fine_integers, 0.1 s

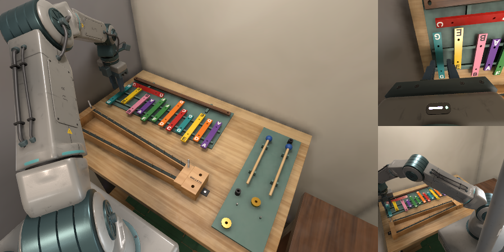R 537 432 878, -1 -1 -100, 3 -100 1, 29. Camera 67 -213 1436, 58 36 -73, 53 -85 1
53662,43197,87781,31294,479,-146,2902

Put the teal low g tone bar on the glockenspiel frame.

53736,43086,87261,31334,488,-95,2902
